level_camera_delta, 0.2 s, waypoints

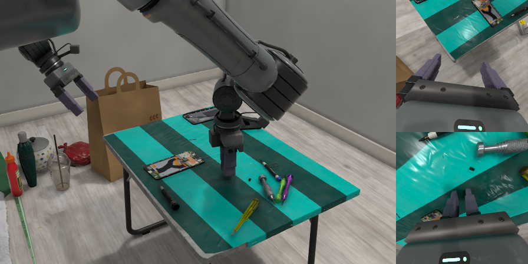R 80 612 950, 4 100 1, 24 0 -97, 20. L -325 520 1155, 63 76 -13, -21 0 -98, 94. Base. Camera 637, 0 47 88, 100 0 0

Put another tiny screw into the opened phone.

R500507500500500500494 L500500500
